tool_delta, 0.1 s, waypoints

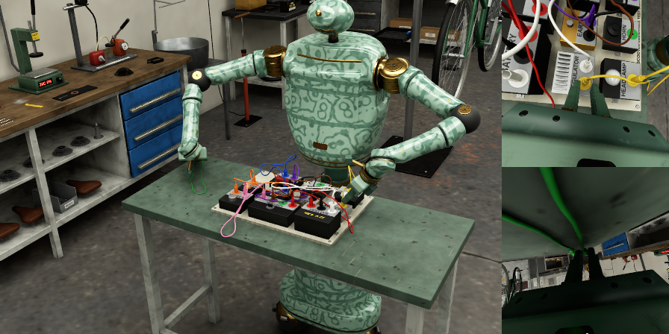R -278 992 2161, -2 59 81, -100 0 -3, 11. L 282 946 1690, -46 82 35, 61 1 79, 20. Base. Camera 1877, -2 43 90, 100 5 0

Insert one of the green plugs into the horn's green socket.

R485482448503507490489 L504500447500500499520 B500500500
